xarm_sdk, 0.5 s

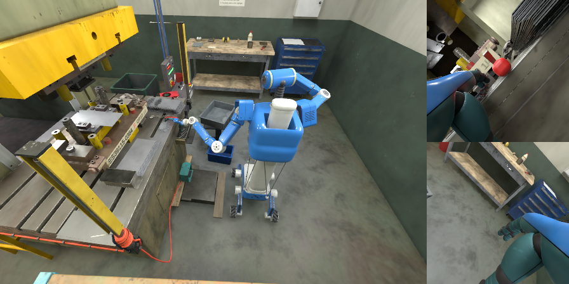R 562 -143 515, 0 0 -100, 100 0 0, 96, tips 15 -12 123, 21 106 124, 4 106 125. L 137 818 312, -2 59 -80, -11 -80 -59, 96, tips 16 36 106, 21 -130 107, 5 -131 108. Base. Camera -1070 326 1336, 71 7 -70, 11 -99 0
right.set_servo_cartesian([561.9, -142.6, 515.0, -179.9, 0.1, 90.0])
right.set_gripper_position(850)
right.move_thumb(15.0, -12.0, 123.1)
right.move_index(21.2, 105.6, 124.3)
right.move_middle(4.0, 106.3, 125.3)
left.set_servo_cartesian([136.6, 817.9, 311.6, -143.8, 4.7, -4.3])
left.set_gripper_position(850)
left.move_thumb(15.7, 36.0, 106.2)
left.move_index(21.5, -129.9, 106.7)
left.move_middle(4.6, -130.9, 107.6)
base.move(0.0, 0.0, 0.0)

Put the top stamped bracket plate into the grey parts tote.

right.set_servo_cartesian([562.2, -142.8, 514.8, -179.9, 0.1, 90.0])
left.set_servo_cartesian([128.3, 817.6, 310.5, -143.9, 4.7, -4.3])
left.move_thumb(15.6, 36.0, 106.1)
left.move_index(20.8, -129.2, 106.9)
left.move_middle(3.6, -130.7, 107.8)
base.move(0.1, 0.1, 0.0)
